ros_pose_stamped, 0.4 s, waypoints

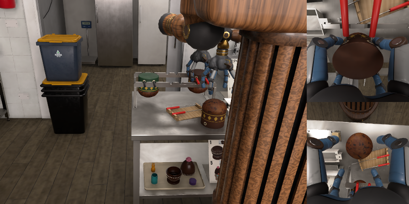R 540 5 213, -9 0 -100, 67 74 -6, 152, tips 0 -86 179, 85 1 179, 0 86 179, -86 0 179. L 852 35 176, 0 0 -100, -70 71 0, 124, tips 0 72 179, 71 0 179, 0 -72 179, -72 0 179. Base. Camera -732 461 697, 91 -8 -41, -7 -100 3
right_pose: {position: {x: 0.5405, y: 0.0055, z: 0.2130}, orientation: {x: -0.360, y: -0.932, z: 0.015, w: 0.044}}
right_gripper: {position: 0.1518}
right_thumb: {thumb_x: 0.0000, thumb_y: -0.0855, thumb_z: 0.1788}
right_index: {index_x: 0.0853, index_y: 0.0006, index_z: 0.1791}
right_middle: {middle_x: -0.0004, middle_y: 0.0859, middle_z: 0.1791}
right_ring: {ring_x: -0.0863, ring_y: -0.0002, ring_z: 0.1790}
left_pose: {position: {x: 0.8515, y: 0.0354, z: 0.1756}, orientation: {x: -0.381, y: 0.925, z: -0.001, w: 0.001}}
left_gripper: {position: 0.1237}
left_thumb: {thumb_x: 0.0000, thumb_y: 0.0717, thumb_z: 0.1790}
left_index: {index_x: 0.0712, index_y: 0.0001, index_z: 0.1791}
left_middle: {middle_x: 0.0000, middle_y: -0.0716, middle_z: 0.1789}
left_ring: {ring_x: -0.0716, ring_y: -0.0002, ring_z: 0.1790}
base: {forward: 0.0000, left: 0.0000, turn_left: 0.000}

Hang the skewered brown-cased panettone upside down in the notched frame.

right_pose: {position: {x: 0.5331, y: 0.0132, z: 0.1821}, orientation: {x: -0.306, y: -0.952, z: 0.001, w: -0.001}}
right_gripper: {position: 0.1522}
right_thumb: {thumb_x: 0.0000, thumb_y: -0.0862, thumb_z: 0.1787}
right_index: {index_x: 0.0856, index_y: 0.0005, index_z: 0.1791}
right_middle: {middle_x: -0.0005, middle_y: 0.0861, middle_z: 0.1790}
right_ring: {ring_x: -0.0862, ring_y: -0.0003, ring_z: 0.1790}
left_pose: {position: {x: 0.8519, y: 0.0350, z: 0.1767}, orientation: {x: -0.381, y: 0.925, z: 0.000, w: 0.000}}
left_gripper: {position: 0.1077}
left_thumb: {thumb_x: 0.0000, thumb_y: 0.0643, thumb_z: 0.1783}
left_index: {index_x: 0.0594, index_y: -0.0018, index_z: 0.1780}
left_middle: {middle_x: 0.0010, middle_y: -0.0596, middle_z: 0.1778}
left_ring: {ring_x: -0.0591, ring_y: -0.0010, ring_z: 0.1779}
base: {forward: 0.0000, left: -0.0001, turn_left: 0.000}
